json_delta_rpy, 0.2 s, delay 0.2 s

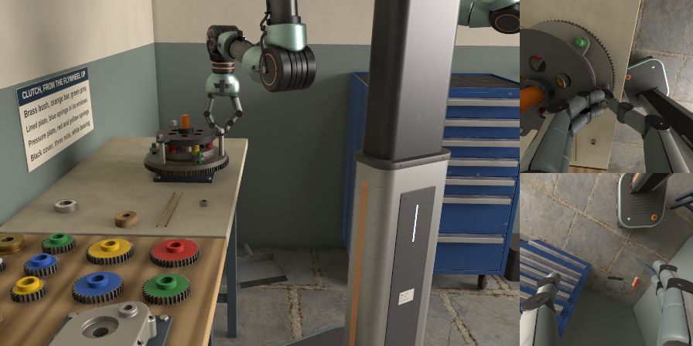R 300 -338 227, 0 0 -100, 0 100 0, 126, tips 0 -75 146, 12 74 147, -12 74 147. L 326 242 137, 1 3 -100, -44 -90 -3, 4, tips 0 11 143, 12 -11 145, -12 -10 145. Base. Camera -878 785 455, 83 -46 -32, -48 -88 1

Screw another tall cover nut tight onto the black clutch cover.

{"left": {"position": {"x": -1.0, "y": 1.1, "z": -0.9}, "rotation": {"roll": -0.2, "pitch": 0.1, "yaw": -25.2}, "grip": 0.00, "thumb": {"thumb_x": 0.0, "thumb_y": -4.9, "thumb_z": -4.4}, "index": {"index_x": 0.0, "index_y": 4.2, "index_z": -2.9}, "middle": {"middle_x": 0.0, "middle_y": 4.1, "middle_z": -2.9}}}
